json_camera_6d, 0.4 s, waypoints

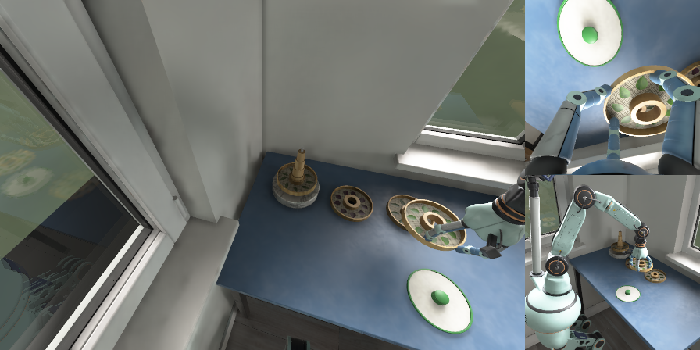R 494 175 526, 1 67 74, -32 -70 64, 76, tips 0 -10 148, 54 35 146, -53 35 146. Base. Camera 1437, 0 -66 -75
{"arm": {"position": [0.494, 0.175, 0.526], "rotation": [-0.948, 0.238, -0.209, -0.317, -0.702, 0.638], "gripper": 0.076, "thumb": [0.000, -0.010, 0.148], "index": [0.054, 0.035, 0.146], "middle": [-0.053, 0.035, 0.146]}, "base": [0.000, 0.000, 0.000]}

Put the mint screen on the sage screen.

{"arm": {"position": [0.417, 0.107, 0.539], "rotation": [-0.902, 0.320, -0.289, -0.431, -0.674, 0.599], "gripper": 0.079, "thumb": [0.000, 0.004, 0.141], "index": [0.063, 0.029, 0.145], "middle": [-0.063, 0.029, 0.145]}, "base": [0.000, 0.000, 0.000]}
